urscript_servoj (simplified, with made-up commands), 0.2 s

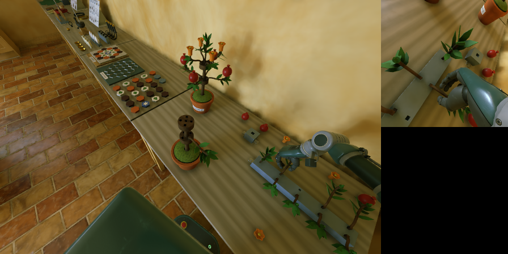R joints 71 39 -93 71 92 -64 -48, 569 -195 884, -12 -38 -92, 20 90 -40, 18, tips 15 30 125, 24 63 125, 7 63 125, -10 41 66, -21 39 60. Torso joints 798. Base. Camera 117 38 1512, 50 34 -79, 56 -83 0
servoj([1.2469, 0.6883, -1.6202, 1.2405, 1.6126, -1.1093, -0.8300])
rq_move(208)
set_thumb([0.015, 0.030, 0.125])
set_index([0.024, 0.063, 0.125])
set_middle([0.007, 0.063, 0.125])
set_ring([-0.010, 0.041, 0.066])
set_little([-0.021, 0.039, 0.060])
set_torso([0.798])
set_base([0.000, 0.000, 0.0000])

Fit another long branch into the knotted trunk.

servoj([1.2477, 0.6884, -1.6202, 1.2413, 1.6123, -1.1091, -0.8291])
rq_move(218)
set_thumb([0.015, 0.033, 0.125])
set_index([0.024, 0.060, 0.125])
set_middle([0.007, 0.060, 0.125])
set_base([0.000, 0.000, 0.0002])
